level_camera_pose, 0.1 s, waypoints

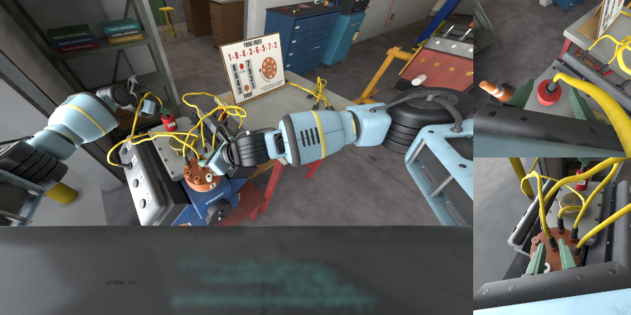R -105 417 318, -69 64 34, 43 -1 90, 26. L -344 432 618, 30 69 66, 91 1 -42, 70. Base. Head 0 52. Camera 1416, 0 79 62, 100 0 0
R474604329431564534543499590026 L414608404530569566591501458070 B500500500 E500500

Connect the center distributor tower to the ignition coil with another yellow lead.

R477597328430563534544500590026 L410606401530569566591500458070 E502501
